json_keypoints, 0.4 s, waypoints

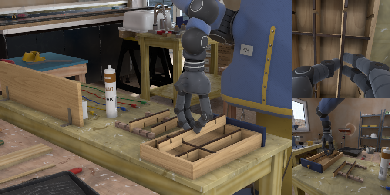R 703 136 76, 1 0 -100, -1 -100 0, 0, tips 0 -12 175, 15 11 177, -15 10 177. Camera 1708 989 550, -66 -70 -28, -72 69 -2
{"arm": {"points": [702.4, 135.7, 196.4, 703.1, 146.2, 76.4, 703.0, 126.2, 76.3], "thumb": [0.0, -11.7, 175.2], "index": [15.2, 10.7, 177.4], "middle": [-15.2, 10.1, 177.2]}}

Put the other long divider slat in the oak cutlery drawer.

{"arm": {"points": [704.0, 149.6, 197.2, 704.3, 148.2, 76.8, 704.1, 128.2, 78.7], "thumb": [0.0, 8.1, 165.0], "index": [15.2, -5.1, 169.6], "middle": [-15.2, -6.5, 169.8]}}
